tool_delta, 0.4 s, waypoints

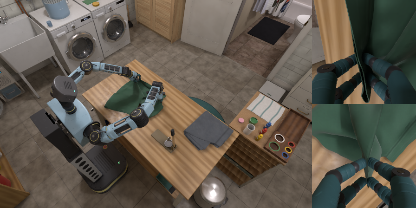R 33 1211 884, 9 98 20, 9 -20 97, 0, tips 18 -2 131, 19 12 133, -19 12 131, -19 -3 131. L -168 1296 1187, 38 84 39, -58 55 -60, 0, tips 20 3 132, 19 -12 132, -19 -7 132, -19 8 132. Base. Camera 1334, 0 82 57, 100 -1 0

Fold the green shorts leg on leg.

R491491497500500500500t501525484i500461473m500465477r500533474 L500500500500500500501t499474483i500540473m500537472r500464473 B500500500
